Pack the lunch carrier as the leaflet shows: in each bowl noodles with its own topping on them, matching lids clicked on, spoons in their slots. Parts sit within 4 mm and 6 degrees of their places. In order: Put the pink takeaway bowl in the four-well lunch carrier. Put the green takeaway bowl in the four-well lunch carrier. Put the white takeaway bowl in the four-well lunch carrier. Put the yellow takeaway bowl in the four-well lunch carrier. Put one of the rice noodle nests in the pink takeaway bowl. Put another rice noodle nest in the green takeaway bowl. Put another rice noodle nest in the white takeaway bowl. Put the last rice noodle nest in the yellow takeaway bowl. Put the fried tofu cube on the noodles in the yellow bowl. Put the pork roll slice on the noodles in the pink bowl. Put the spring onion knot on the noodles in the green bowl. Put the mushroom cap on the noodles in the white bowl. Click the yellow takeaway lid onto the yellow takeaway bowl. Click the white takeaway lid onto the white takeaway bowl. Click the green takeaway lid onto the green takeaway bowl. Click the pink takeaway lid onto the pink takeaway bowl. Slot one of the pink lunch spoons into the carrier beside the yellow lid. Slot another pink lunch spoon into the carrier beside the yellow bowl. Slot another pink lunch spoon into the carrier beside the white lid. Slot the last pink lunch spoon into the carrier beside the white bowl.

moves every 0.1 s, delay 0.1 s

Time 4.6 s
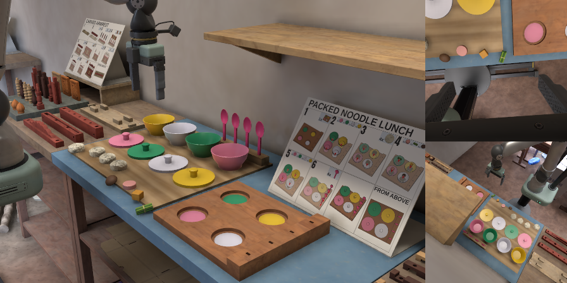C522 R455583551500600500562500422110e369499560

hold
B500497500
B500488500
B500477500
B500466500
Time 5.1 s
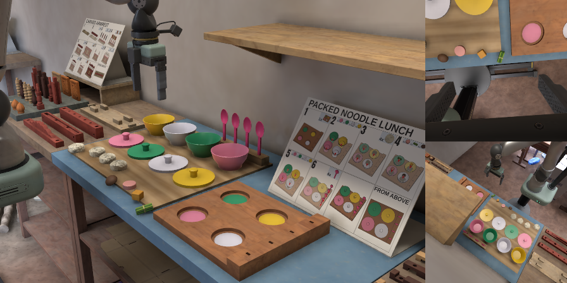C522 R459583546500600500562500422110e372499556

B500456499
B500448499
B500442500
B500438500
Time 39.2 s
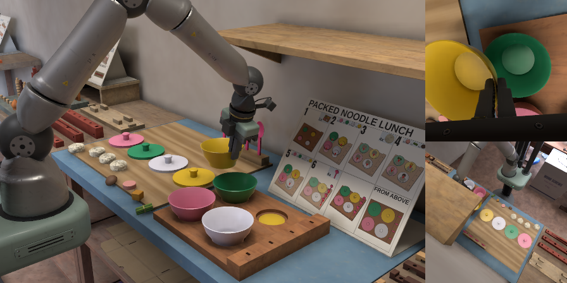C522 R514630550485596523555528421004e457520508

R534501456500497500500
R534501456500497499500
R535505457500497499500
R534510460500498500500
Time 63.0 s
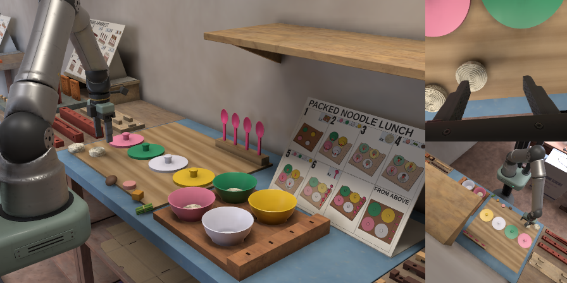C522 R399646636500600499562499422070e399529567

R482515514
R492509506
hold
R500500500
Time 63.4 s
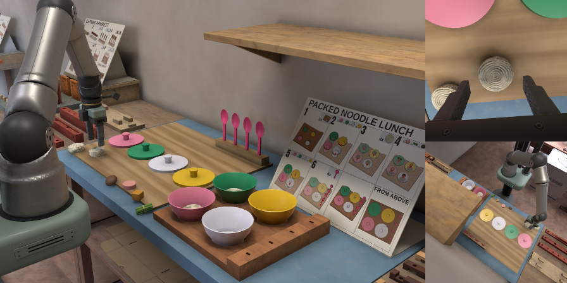C522 R394650640500600500562500422070e396533571

hold
hold
hold
R500508500
R500517500
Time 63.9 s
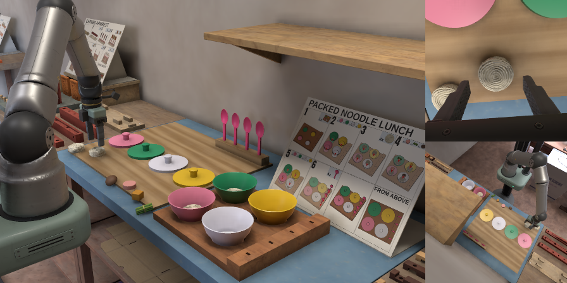C522 R394652640500600500562500422070e396534572

R500519500
R500515499
R500508500
hold
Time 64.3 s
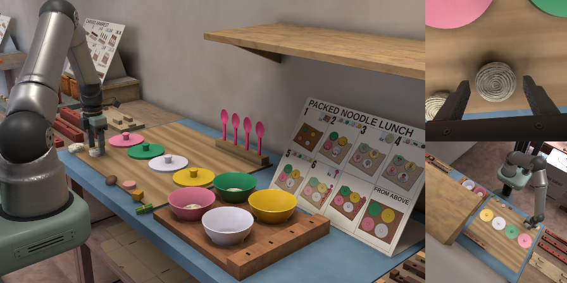C522 R394658640500600500562500422070e396537574

hold
R500500500500500501478
hold
hold
hold
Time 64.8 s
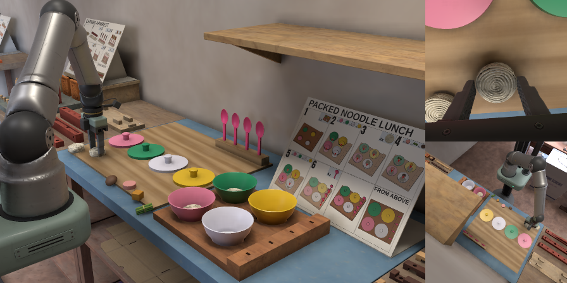C522 R394658640499600500562500422053e397538574

hold
hold
R502490498
R505479494
R514475483
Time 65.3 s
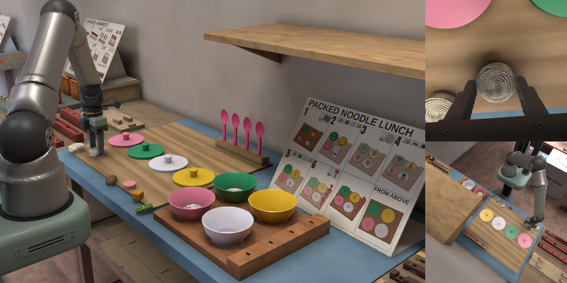C522 R395655639499600500562500422052e397534572

R523478472
R529483464
R532489460
R533493458500500499500
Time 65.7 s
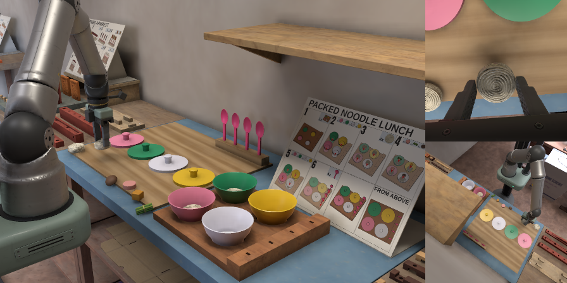C522 R405646626499600500562501422052e404523561

R533494458
R533494459
R534495459
R533496458
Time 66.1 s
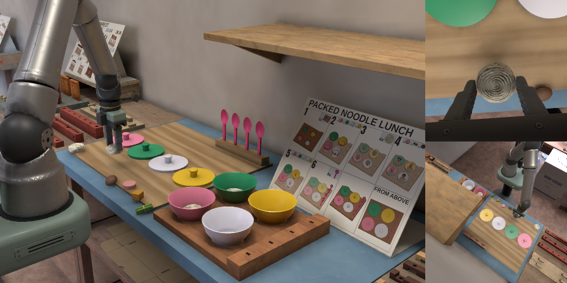C522 R420644608500600501562501422052e410514549

R533496458
R533496459
R533496459
R533496458
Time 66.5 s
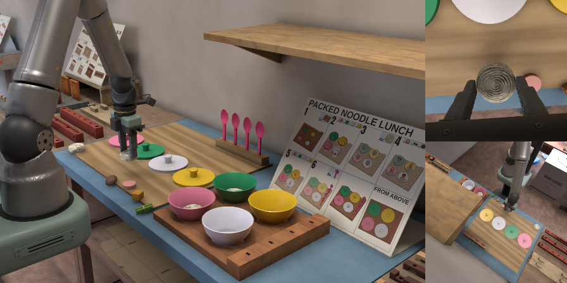C522 R434642589500600501562501422052e416509538

R533496458
R534496459
R534496459
R533496459
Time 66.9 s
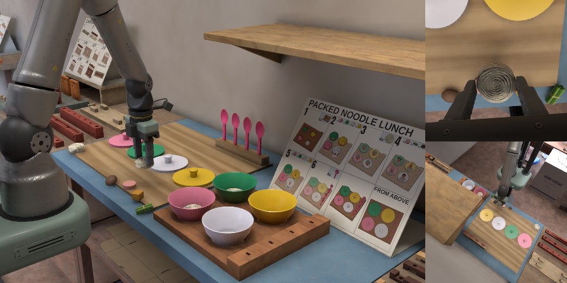C522 R449640571500600501562501422052e421506528

R533496458
R533496458
R533497458
R533497459
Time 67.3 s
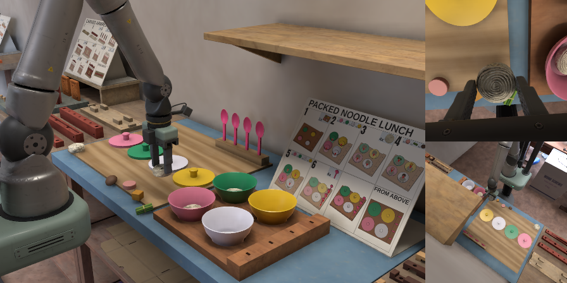C522 R464639552500600501562501422052e426505518

R534498459
R534498459
R533497459
R533497458
